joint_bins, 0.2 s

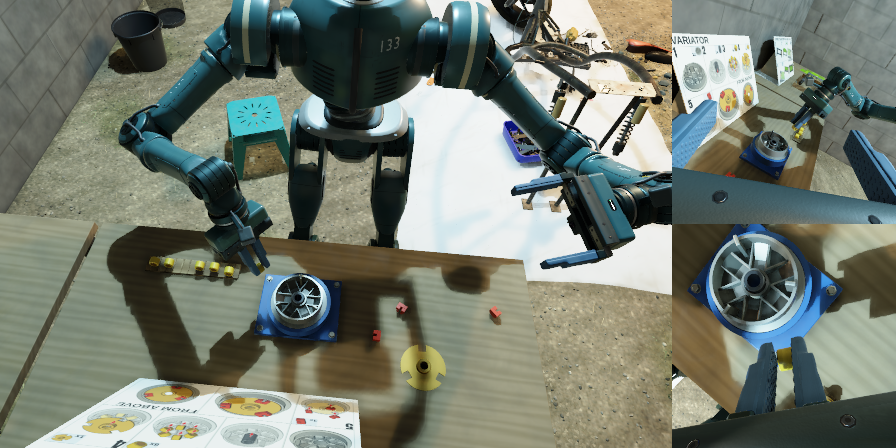R joints 52 44 -46 112 -111 89 2, 478 -156 964, 25 31 -92, 78 -63 0, 14. L joints 35 51 1 90 -52 80 -42, 485 290 1186, 28 -96 -7, -94 -28 18, 110. Torso joints 404. Base. Camera 858 13 1703, -55 -3 -83, -9 100 2

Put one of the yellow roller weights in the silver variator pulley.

141 96 111 114 106 144 171 21 128 128 128 128 128 128 128 255 128 128 128 128
